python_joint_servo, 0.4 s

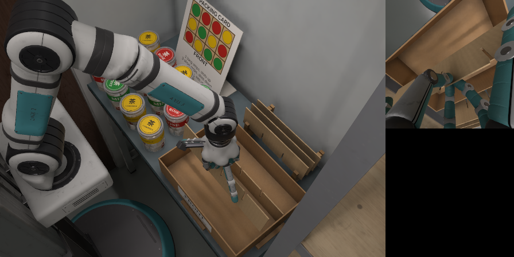R joints 31 16 123 -1 40 -31, 434 -226 221, 1 -2 -100, 100 1 1, 5, tips 0 -4 143, 113 -37 129, 8 11 145, -8 11 145, -111 -36 129. Torso joints 799. Base. Camera 121 -552 1155, 30 43 -85, 80 -60 -2
arm.servo_j([0.540, 0.287, 2.141, -0.010, 0.691, -0.541])
arm.gripper.move(0.005)
arm.move_thumb(0.000, -0.004, 0.143)
arm.move_index(0.113, -0.037, 0.129)
arm.move_middle(0.008, 0.011, 0.145)
arm.move_ring(-0.008, 0.011, 0.145)
arm.move_little(-0.111, -0.036, 0.129)
torso.move(0.799)
base.move(0.000, 0.000, 0.000)

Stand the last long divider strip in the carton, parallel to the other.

arm.servo_j([0.551, 0.281, 2.163, -0.015, 0.684, -0.547])
arm.gripper.move(0.000)
arm.move_thumb(0.000, 0.000, 0.141)
arm.move_index(0.114, -0.038, 0.128)
arm.move_middle(0.007, 0.008, 0.143)
arm.move_ring(-0.007, 0.008, 0.143)
arm.move_little(-0.112, -0.037, 0.129)
